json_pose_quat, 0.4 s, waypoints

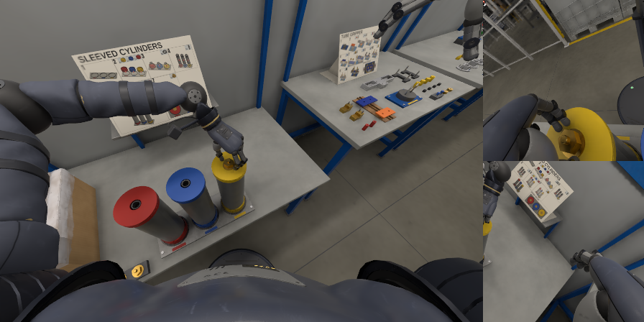R 501 -360 1368, -1 0 -100, 71 70 0, 96, tips 15 -32 111, 21 124 112, 4 125 112, -12 126 109, -30 121 88. L 426 40 1069, 0 0 -100, 48 88 0, 42, tips 15 -18 124, 24 -76 125, 7 -75 125, -10 -41 66, -22 -40 59. Base. Head 0 55. Camera 122 0 1506, 57 0 -82, 0 -100 0
{"right": {"position": [0.501, -0.360, 1.368], "rotation": [0.003, -0.385, -0.923, 0.001], "gripper": 0.096, "thumb": [0.015, -0.032, 0.111], "index": [0.021, 0.124, 0.112], "middle": [0.004, 0.125, 0.112], "ring": [-0.012, 0.126, 0.109], "little": [-0.030, 0.121, 0.088]}, "left": {"position": [0.426, 0.040, 1.069], "rotation": [0.001, 0.249, 0.969, 0.002], "gripper": 0.042, "thumb": [0.015, -0.018, 0.124], "index": [0.024, -0.076, 0.125], "middle": [0.007, -0.075, 0.125], "ring": [-0.010, -0.041, 0.066], "little": [-0.022, -0.040, 0.059]}, "base": [0.000, 0.000, 0.000], "head": [-0.001, 0.960]}

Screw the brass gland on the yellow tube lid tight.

{"right": {"position": [0.501, -0.361, 1.368], "rotation": [0.002, -0.381, -0.925, 0.001], "little": [-0.029, 0.122, 0.088]}, "left": {"position": [0.424, 0.039, 1.069], "rotation": [0.000, 0.103, 0.995, 0.002], "gripper": 0.020, "thumb": [0.015, -0.030, 0.124], "index": [0.024, -0.063, 0.125], "middle": [0.007, -0.063, 0.125], "ring": [-0.010, -0.041, 0.065], "little": [-0.021, -0.039, 0.060]}}
